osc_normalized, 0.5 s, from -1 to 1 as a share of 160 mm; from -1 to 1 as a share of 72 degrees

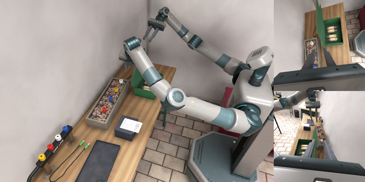R 769 -195 1137, 22 86 -46, 97 -20 11, 38. L 772 129 1081, 22 -40 -89, -98 -9 -20, 38. Base. Camera 383 1037 1769, 27 -70 -66, -94 -35 -1

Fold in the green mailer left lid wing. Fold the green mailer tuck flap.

[-0.009, 0.058, -0.345, 0.000, 0.022, 0.021, 0.41, 0.024, -0.056, -0.236, 0.007, 0.026, -0.022, 0.41, 0.000, 0.000, 0.000]
